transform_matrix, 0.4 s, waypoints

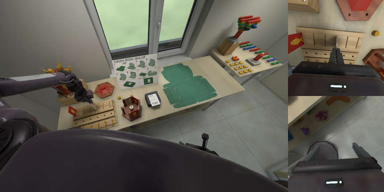R 230 -259 140, 34 0 -94, 0 -100 0, 110. L 377 511 140, 0 0 -100, 50 -86 0, 2. Base. Camera 120 17 822, 51 11 -85, 22 -98 0
right matrix: 0.941 -0.005 0.339 0.230 -0.005 -1.000 0.001 -0.259 0.339 -0.003 -0.941 0.140; gripper: 0.110
left matrix: 0.865 0.502 -0.003 0.377 0.502 -0.865 -0.001 0.511 -0.003 -0.001 -1.000 0.140; gripper: 0.002
base: 0.000 0.000 0.000

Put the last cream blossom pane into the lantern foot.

right matrix: 0.940 -0.005 0.340 0.230 -0.006 -1.000 0.002 -0.260 0.340 -0.004 -0.940 0.139
left matrix: 0.865 0.501 -0.004 0.374 0.501 -0.865 -0.001 0.480 -0.004 -0.002 -1.000 0.220; gripper: 0.000
